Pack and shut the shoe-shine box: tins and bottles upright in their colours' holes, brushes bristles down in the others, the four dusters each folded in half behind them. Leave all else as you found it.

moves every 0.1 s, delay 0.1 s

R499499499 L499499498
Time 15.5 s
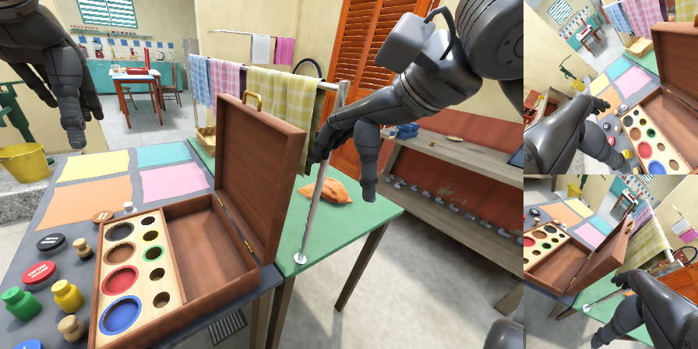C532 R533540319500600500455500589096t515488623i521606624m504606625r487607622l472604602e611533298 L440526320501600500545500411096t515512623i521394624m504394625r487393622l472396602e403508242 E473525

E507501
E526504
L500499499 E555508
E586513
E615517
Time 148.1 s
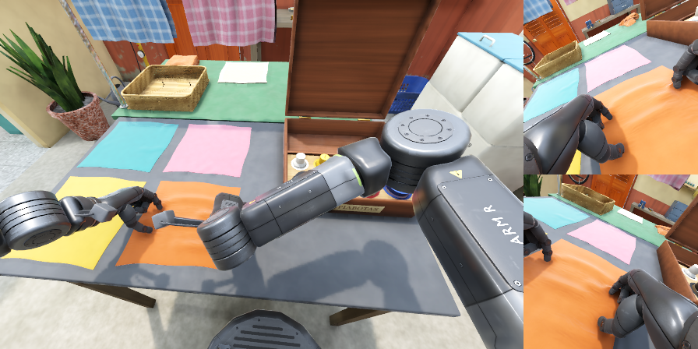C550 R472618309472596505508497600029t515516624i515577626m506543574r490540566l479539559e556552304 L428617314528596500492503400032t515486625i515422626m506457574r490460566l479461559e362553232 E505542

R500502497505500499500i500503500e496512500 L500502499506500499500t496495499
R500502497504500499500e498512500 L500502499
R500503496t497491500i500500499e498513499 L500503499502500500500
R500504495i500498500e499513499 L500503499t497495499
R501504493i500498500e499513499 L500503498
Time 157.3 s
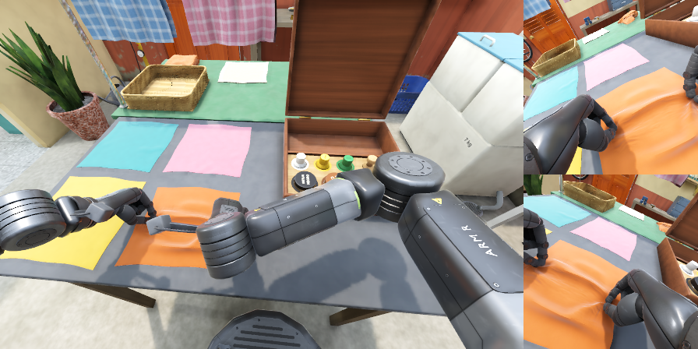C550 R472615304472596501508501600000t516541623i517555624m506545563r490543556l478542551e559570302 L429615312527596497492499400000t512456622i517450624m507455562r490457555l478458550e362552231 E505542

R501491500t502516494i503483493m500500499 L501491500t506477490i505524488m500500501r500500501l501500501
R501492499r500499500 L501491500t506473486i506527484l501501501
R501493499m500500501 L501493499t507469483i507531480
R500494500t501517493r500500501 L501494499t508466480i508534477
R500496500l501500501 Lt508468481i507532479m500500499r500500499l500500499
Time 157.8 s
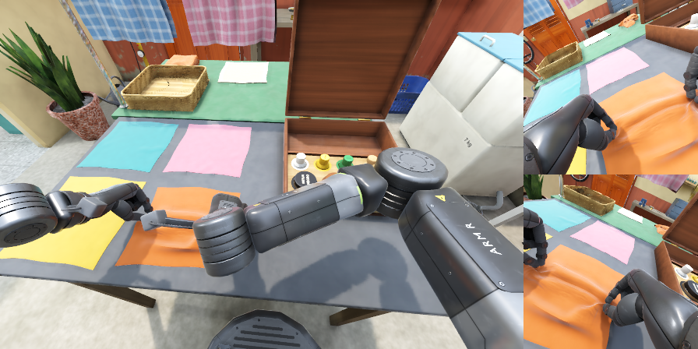C550 R472611304472596502508500600000t516540623i517555625m507545562r490543555l477542550e559568302 L429611312527596498492500400000t511457622i517451624m507455563r490457556l478458551e362552230 E505542

L501498500t508476487i506524485m500499497r500499498l500499498
Lt507494497i502503498
Lt505505504i499491505m500499498r500499498l500499498
Lt505512507i499484507m500499498r500499498
Lt505516508i499481507m500503511r500503509l501503508
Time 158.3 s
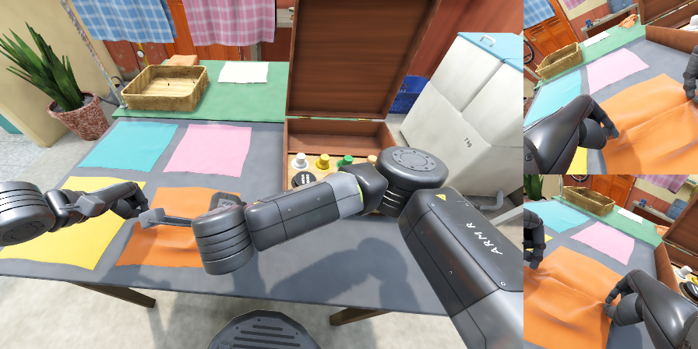C550 R472610305472596502508500600000t516540623i517555625m507545562r490543556l478542551e558568302 L429610312527596498492500400000t509447617i520464617m507453560r490456554l478457549e362552229 E505542

Lt504511507i500485506m500503514r500504513l501504511
R501498499 L501497500t504508505i500487505r500503511l501503510
R501495499 L501495500i500490504
R501492499 L501493499i500495501
R501489500e499491502 L501490499i499498501
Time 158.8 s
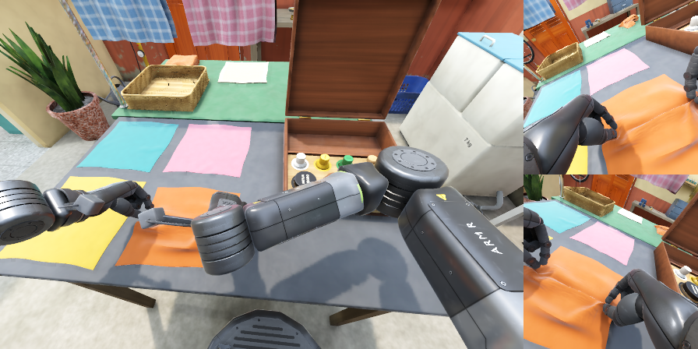C550 R472609304472596502508500600000t516540623i517555625m507545562r490543556l478542551e558568302 L429609312527596498492500400000t512459625i519446624m507456574r490460566l479461559e362552229 E505542

R501486500 L501487500t501493497i499502498
R501484500 L501485499t504476489i502517491m500500498r500499498l500499498
R501482499 L501482499t506464479i506530481m500500497r500500497l501500497
R501479499 L501479499t504474486i500522488m500500497r500500497l501499497
R501477500e498478502 L501477500t502494497i499501500m500500497r500500497l501499497
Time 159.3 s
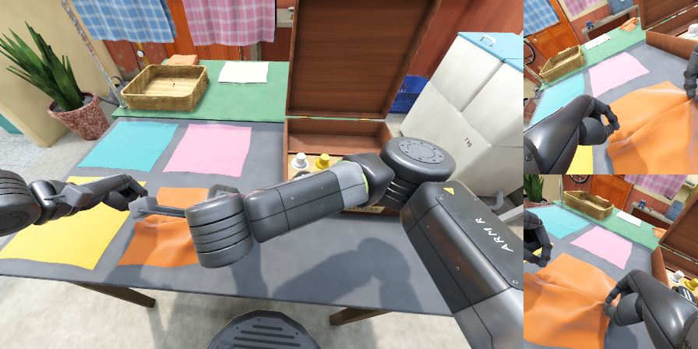C550 R472602304472596502508500600000t516540623i517555625m507545562r490543556l478542551e558563303 L429603311527596498492500400000t514442618i522458618m506455572r490459564l479461558e362551228 E505542

R501476500e501470503 L501477500t503502503i500493504m500500497r500500497
R502476501e501473501 L502477501t504509505i500486505m500500497r500500497l500500498
R503477502e502474500 L503477501t502511506i499487505m500500497r500500497l500500498e500503505
R503477505502500500500e503471499 L503477502501500500500t502510504m500500497l500500498
R504478507503500500500e504477499 L504478504503500500500t502509503i500490504m500501498r500499499l500499499
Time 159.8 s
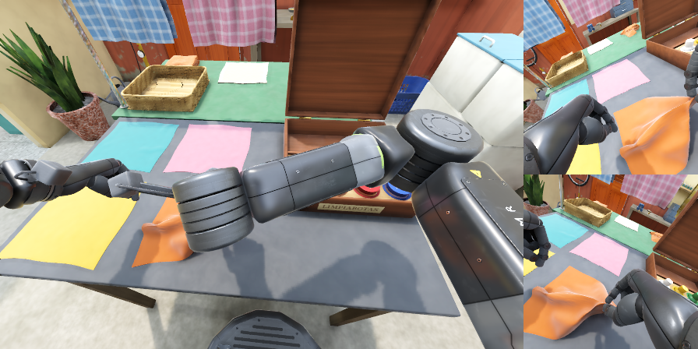C550 R472590305472596502508500600000t516540623i517555625m507545562r490543556l478542551e559550304 L429591312527596498492500400000t510445620i520454619m506453570r490460560l479460554e362552229 E505542

R505478508504500500500e503482498 L504477505504500500500m500501499l500500501
R506479509504500500500 L505478505504500500500t502509503i501491503m500502499r500499501
R506480509505500500500 L506479506505500499500i501492503m500502499
R506482509504500499500 L506481506505500499500t502506502m500502499
R505483508504500499500 L505483505504500500500m500502499
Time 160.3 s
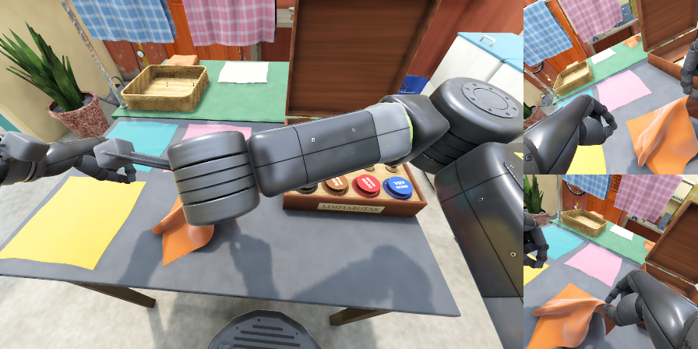C550 R474579310472596509508493599000t516540623i517555625m507545562r490543556l478542551e561541303 L431579315528596505492507401000t509451622i521447622m506454569r490459560l478460554e362552233 E505542

R505485507504500500500 L504485504503500500500t501495498i501506498m500501500r500500501l500500501
R504488506 L504488503503500500500t504478489i502522489
R503490505502500500500 L504490503t506466479i505532480m500500498r499500499l500500499
R503493503502500500500 L503492502501500500500t507470481i508527483m500500497r499500497l501499498
R503495502 L502494501501500500500t507482490i506510494m500500497
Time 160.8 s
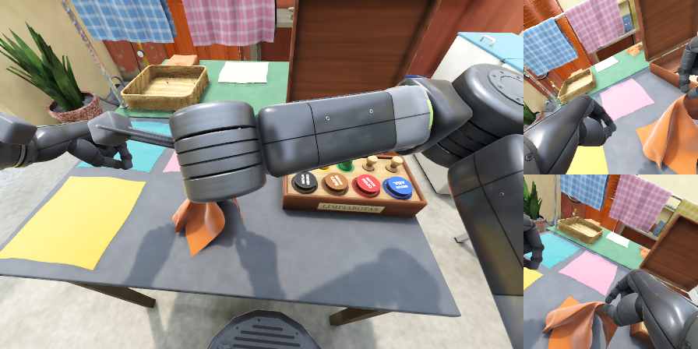C550 R476572314473595514508488599000t516540623i517555625m507545562r490543556l478542551e564537302 L433572318528595510492513401000t508446619i519457618m506455567r490459560l478460555e362551236 E505542

Lt504493498i503495504m500500498r500499497l500499498
Lt503501503i502488507m500500498l500499498
Lt503509505i502483507m500500497r500499497
Lt501511505i500484506m500500498r500499498l500499498
Li499490503m501503499r500500501l501501501
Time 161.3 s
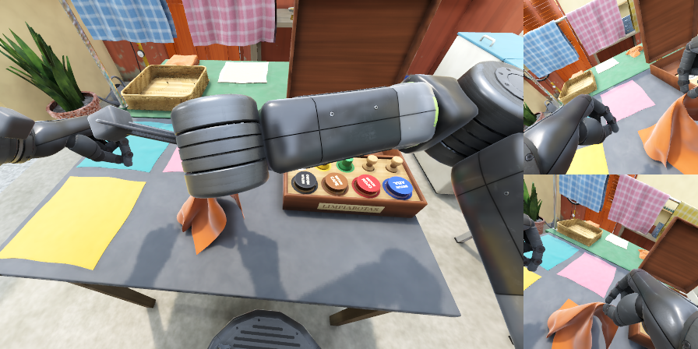C550 R477571315473595515508487599000t516540623i517555625m507545562r490543556l478542551e564537302 L433571318528595511492514401000t510447621i522453620m506452566r490458556l478458551e363551237 E505542

Lt501505502m501503501r500500503l501501502
Lt502492497i500507497m500503503r500501504l501502503
Lt504476488i502523490
Lt507464477i505533480m500501500r500500501
Lt507472483i507524486m500500497r500499497l500499498
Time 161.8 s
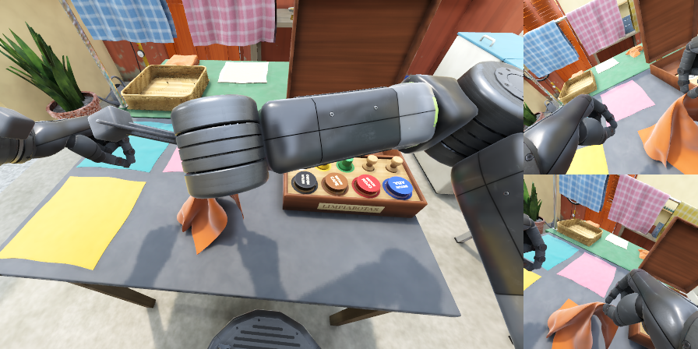C550 R477571315473595515508487599000t516540623i517555625m507545562r490543556l478542551e564537302 L433571318528595511492514401000t509451622i519448621m506456566r490459559l479460553e362551237 E505542

Lt507482490i507513492r500500498l500500498
Lt504494498i503493504m500503505l500500498
Lt500521508i501468511m499501529r500501502l501500500
Lt496550506i507441509m498472555r500501504l501501503
Lt498558501i509442504m499447554r500502505
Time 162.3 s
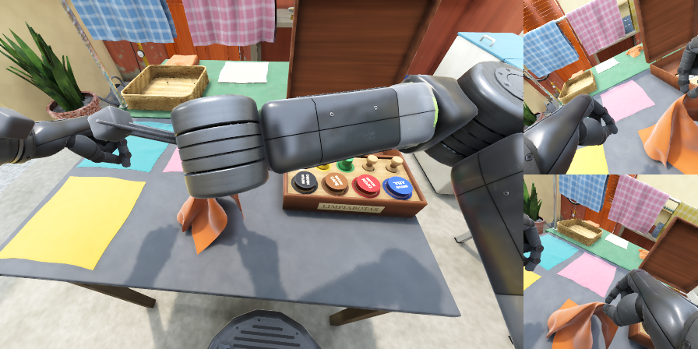C550 R477571315473595515508487599000t516540623i517555625m507545562r490543556l478542551e564537302 L433571318528595511492514401000t509448621i521453620m506458571r490459558l478459552e363551237 E505542

Lt500541497i504468499m501441531r500501506l500501506
Lt506522496i501489498
Lt506513498i498498500m501484500r500499503
Lt504507497i498496499l500500502
Lt502504499r500500501
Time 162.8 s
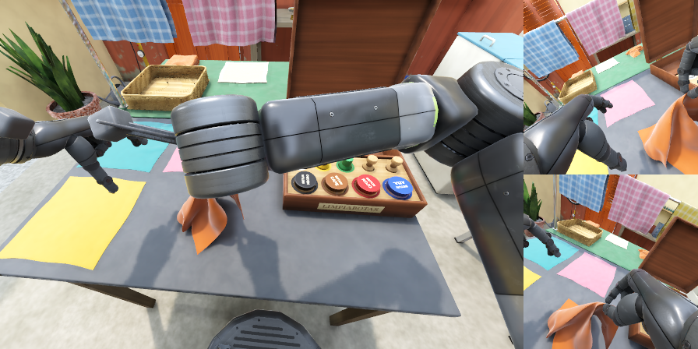C550 R477571315473595515508487599000t516540623i517555625m507545562r490543556l478542551e564537302 L433571318528595511492514401096t511509624i527397625m506396626r490460565l479461558e363551237 E505542

Lt501501500
Lt501500500i499500500
hold
R501499498 Lt501490502i499505501m500505500
R502500497 L502501498t501488502i499511501m500510500
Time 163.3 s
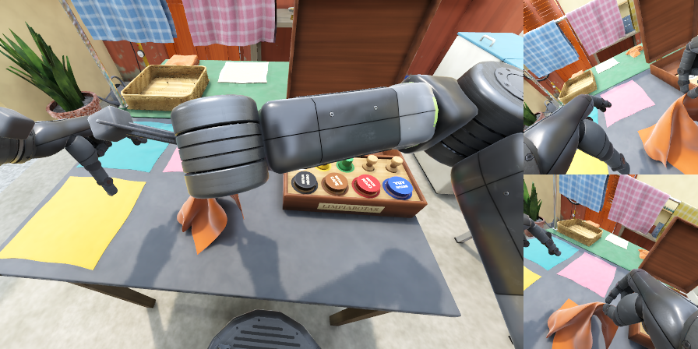C550 R477571315473595515508487599000t516540623i517555625m507545562r490543556l478542551e564537302 L433571318528595511492514401096t514513622i525394624m506394625r490460566l478461559e363551237 E505542

R504501496e502496499 L503503496499500499500t501489502i499514501m500512500
R506502494499500500500e503493498 L504506495t501493500i500512500m501512500
R507502492498500500500e505493498 L504507494499500499500t500494500i500512500m501512500
R508503490498500500500e506493498 L504508494498500499500t500495500i500512500m500512500
R509503489498500500500e506494498 L505509494498500499500t500493500i500512500m500512500
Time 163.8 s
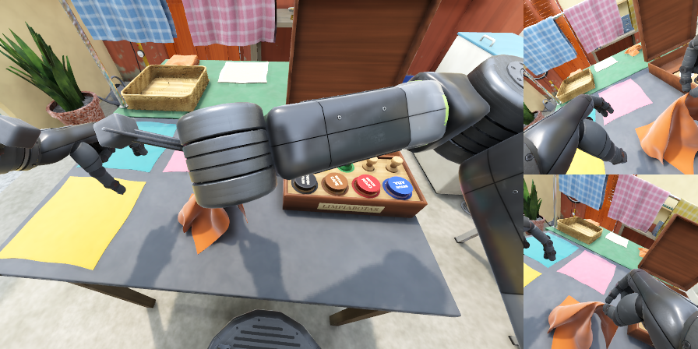C550 R479572312473595514508488599000t516540623i517555625m507545562r490543556l478542551e566535301 L434574316530595509492512401071t515497625i524412625m507411625r490460566l478461559e362552235 E505542

R510504489498500500500e506499499 L505510493498500499500t500491500i500512500m500512500
R510504490498500500500e506503500 L505509493498500499500t500490500i500505500m500507500
R509505490498500500500e505503500 L505509493499500499500t500490500i500505500m500505500
R509505490497500500500e506503500 L505509493499500499500t500490500m500503500
R509505490e505503500 L504509493498500499500t501493499i500506499m500506499r500500499
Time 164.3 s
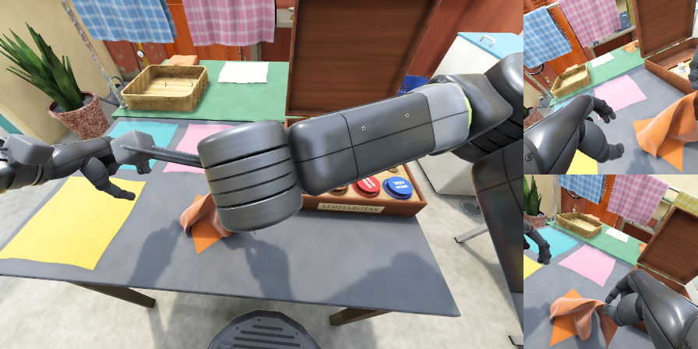C550 R483575307473596510508491599000t516540623i517555625m507545562r490543556l478542551e570534301 L436579313532595506492509401044t515485625i524426625m506426625r490460566l478461559e362552233 E505542

R509505490498500500500e505503500 L505510493498500499500t500500499i500501500m500501500r499500500
R510506491498500500500 L505510493498500499500t500497500i500501500m500501500
R510506491498500500500 L504507495498501499500t500499500i500498500m500499500
R510507492498500500500e507498498 L502505497i500499500
R508506493e506495498 Lr501500500
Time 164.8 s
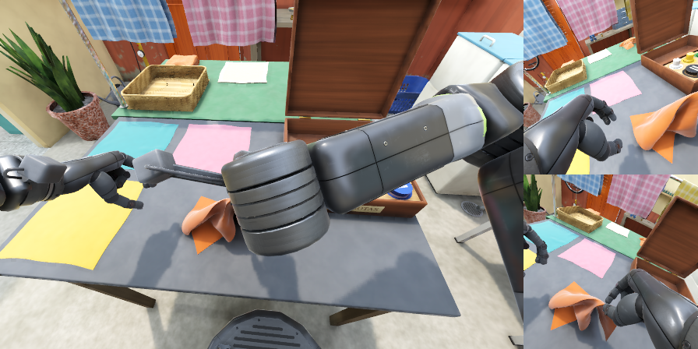C550 R488578302473596507508495600000t516540623i517555625m507545562r490543556l478542551e573536300 L438585310534594503492506400033t515478624i524430625m506429625r489460566l478461560e362552231 E505542

L501500499
hold
hold
hold
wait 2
L502500501t500499500i500502500m500502500
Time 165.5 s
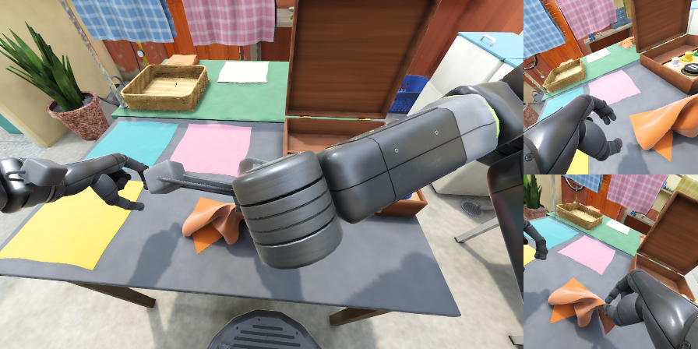C550 R490580300473596506508497600000t516540623i517555625m507545562r490543556l478542551e575535300 L438585309534594502492505400034t515478624i524429625m506429625r490460566l478461560e362552231 E505542

L504501503t500496500i500505500m500504500
L505503504499500500500m500504500
L506505505t500496500i500505500m500504500
L508506507499499501500t500497500m500503500
L509507509t499500500i500501500m499500500
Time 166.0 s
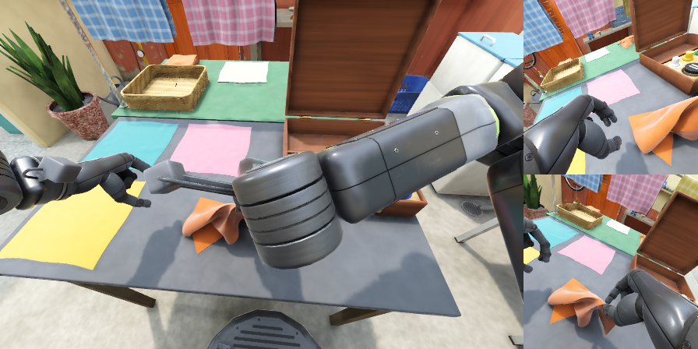C550 R490580300473596506508497600000t516540623i517555625m507545562r490543556l478542551e575535300 L440587311534594501492504400024t515473624i524435625m506434625r490460566l478461560e362552234 E505542

L511509510500500501500t500490498i499505499m500505499r500500499l501500499
L512511512499500502500t500499500i500501500m500501500r499500500l501500500
L514512514499500502500t501494499i500503499m500503499
L515513515499500502500t500503501i500498501m500498501r500500501
L516514515499500502500
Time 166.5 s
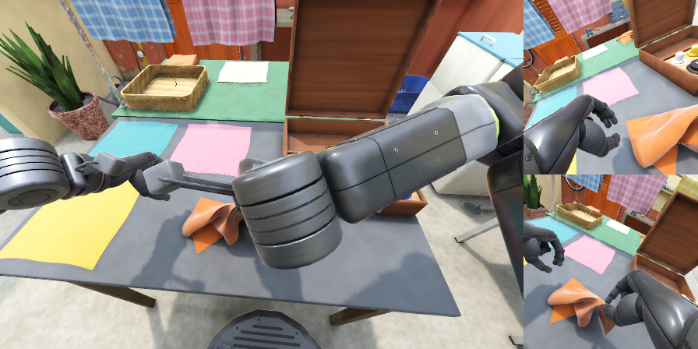C550 R490580300473596506508497600000t516540623i517555625m507545562r490543556l478542551e575535300 L446594318531595500492502400015t515468623i524438625m506437624r490460566l479461559e364552247 E505542

L516515516499500502500
L516516514499500502500i500499500
L515517512e510502525
L513519509
L511519506
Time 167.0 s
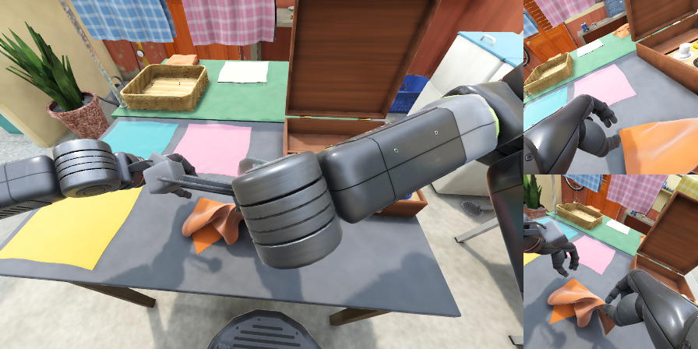C550 R489580300473596505508497600000t516540623i517555625m507545562r490543556l478542551e574535299 L454603326528596497492500400020t515471624i523436626m506435625r490460566l479461560e369554263 E505542

L508519503
L506517501
L504515500
L503513499
L502510499
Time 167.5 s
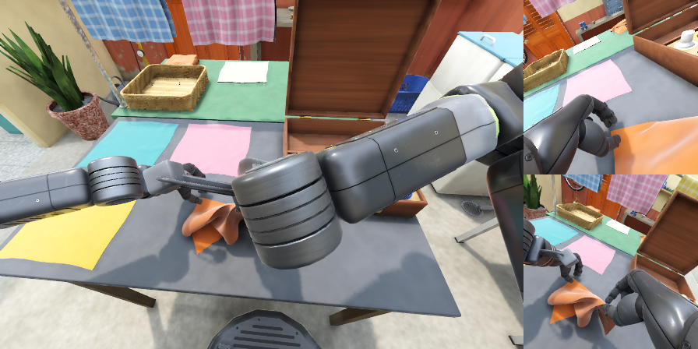C550 R489580300473596505508497600000t516540623i517555625m507545562r490543556l478542551e574535299 L457613327528596498492500400020t515471624i523436626m506435625r490460566l479461560e371557269 E505542

L501508499
L501505500
L501503499
hold
hold
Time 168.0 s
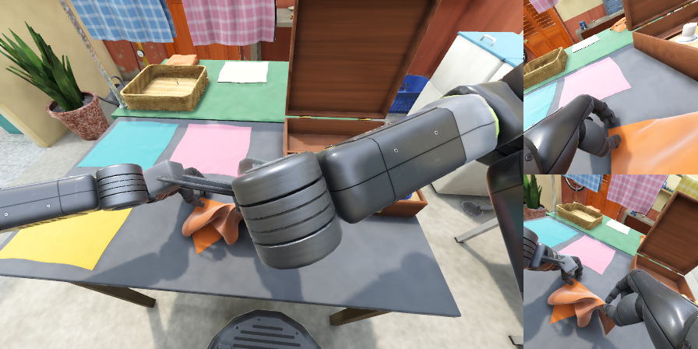C550 R489580300473596505508497600000t516540623i517555625m507545562r490543556l478542551e574535300 L458617328528596498492500400020t515471624i523436626m506436625r490460566l479461560e372559269 E505542

Lt500495500i500506500m500505500
hold
Li500506500m500505500
Lt500496500i500506500m500506500
Lt500496500i500506500
Lt500496500i500507499m500506499
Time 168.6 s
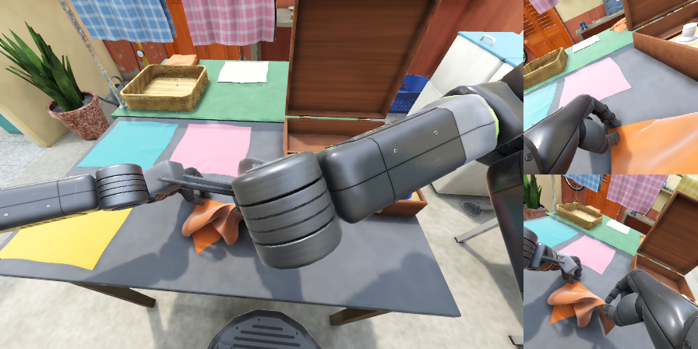C550 R489580300473596505508497600000t516540623i517555625m507545562r490543556l478542551e574535299 L458617328528596498492501400009t515466624i524443626m507439626r490460566l479461560e372559269 E505542

Lt500496500m500506499
Lt500496500i500506499m500506500
Lt500496500m500505500
Lt500495500i500504499m500505500
Lt500494500m499506500
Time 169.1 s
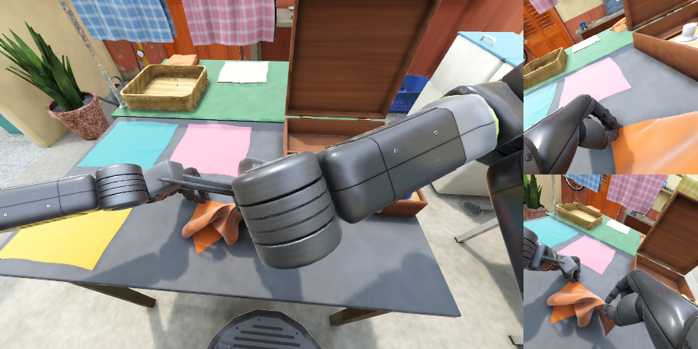C550 R489580300473596505508497600000t516540623i517555625m507545562r490543556l478542551e574535300 L458617328528596498492501400000t515461625i524450625m507446626r490460566l479461560e372559269 E505542

Lt500494499m499506499
Li499501500m499502499
Lt501491497i498504499m499505497r500500499l500500499
Lt502484494i497508497m499508496r500500497l500500497
Lt503477490i496512495m499512494
Lr500500497l501500497
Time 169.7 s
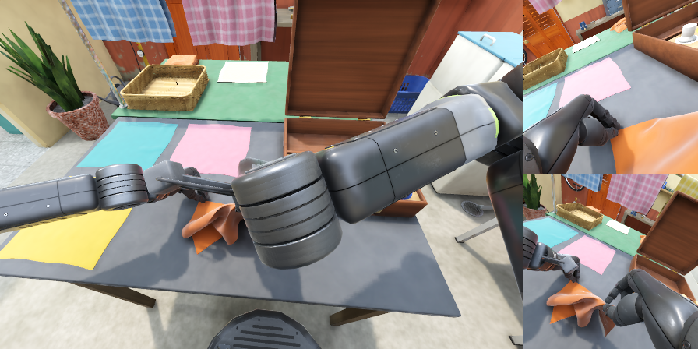C550 R489580300473596505508497600000t516540623i517555625m507545562r490543556l478542551e574535300 L458617328528596498492501400000t515457625i524451625m506449626r490460565l479461558e372559269 E505542

Lr500500497l501499498
L500500499i495509496r500500497l501499498
L500498499r500500497l500500498
L500494500r500500497l500500498
L501489501l500500498
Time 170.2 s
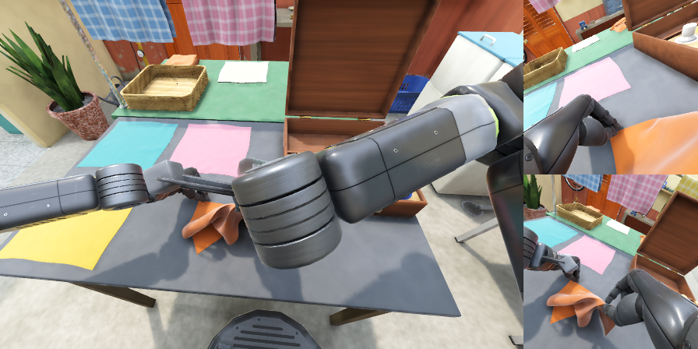C550 R489580300473596505508497600000t516540623i517555625m507545562r490543556l478542551e574535300 L458617328528596498492500400000t514455624i524452625m505450625r490460560l479460554e372559269 E505542

L501487501i497511495r500499498l500499498
L501489500
L501492501i496510496r499499498l500499499
Lt500502500i498496501m501500500r499498499
L501498499t501503500i499496501m501499500r500499503l500501503
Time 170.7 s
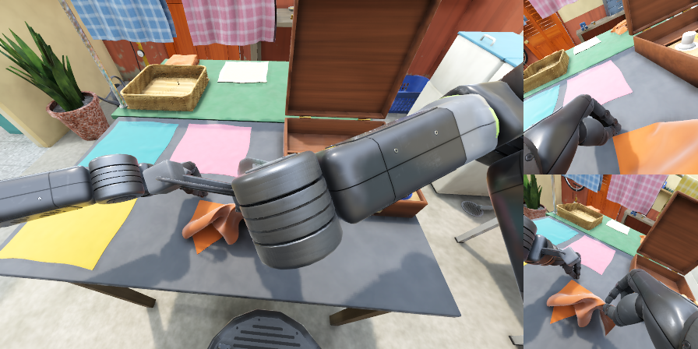C550 R489580300473596505508497600000t516540623i517555625m507545562r490543556l478542551e574535300 L458612329528596498492500400000t515454624i525454624m505450625r490459557l479459552e372557269 E505542

Lm500499500r500500506l500501505
Lt501498499i499500500m499501499
Lt501496499i499502500m499502499
L501499498501500501500i499502499r500501500l501500500
L502501493505500503500t501502500i500498500m500498500r500501500l501501501
